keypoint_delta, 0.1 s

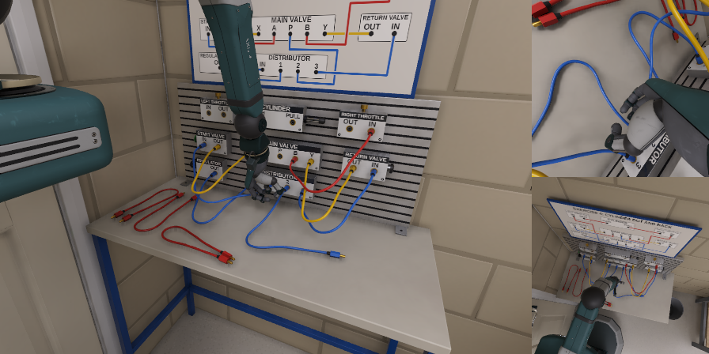R 33 375 713, 69 72 -3, -61 61 50, 13, tips 17 27 106, 17 67 108, 6 44 74. Camera 466, 1 39 92, 100 -2 0

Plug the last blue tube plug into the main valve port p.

R493504476502497492502499507t500500500i500500500m500500500
